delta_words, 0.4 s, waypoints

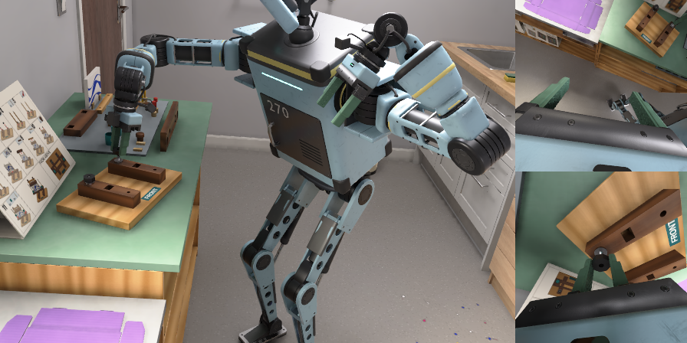R -358 664 1392, -14 98 -16, 77 0 -64, 29. L 194 380 1079, -50 86 -8, -16 0 99, 110. Base. Camera 765, 4 45 89, 100 -8 0

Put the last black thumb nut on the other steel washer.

R right 1 down 3 tipaway 0 close 28 L right 0 B500500500
